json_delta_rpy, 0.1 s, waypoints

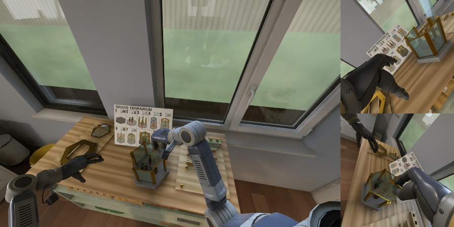R 449 18 303, 4 14 -99, 69 71 13, 0, tips 15 40 124, 24 51 125, 6 51 125, -10 43 56, -22 42 51. L 446 354 174, 26 -22 -94, -72 60 -34, 96, tips 15 12 123, 21 -106 124, 4 -106 125, -13 -107 122, -28 -104 102. Base. Camera 117 -6 802, 75 -7 -65, -9 -100 0

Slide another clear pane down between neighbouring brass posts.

{"right": {"position": {"x": 0.1, "y": -0.4, "z": -7.1}, "thumb": {"thumb_x": 7.0, "thumb_y": 43.0, "thumb_z": -28.9}, "index": {"index_x": -6.0, "index_y": -22.9, "index_z": -12.8}, "middle": {"middle_x": -2.1, "middle_y": -22.7, "middle_z": -15.7}, "ring": {"ring_x": -0.3, "ring_y": -0.5, "ring_z": 0.1}, "little": {"little_x": 0.4, "little_y": 0.0, "little_z": 0.0}}, "left": {"position": {"x": 0.0, "y": -0.7, "z": 0.5}, "rotation": {"roll": 0.4, "pitch": 0.0, "yaw": -0.2}}, "base": {"forward": -0.3, "left": 0.2, "turn_left": 0.0}}
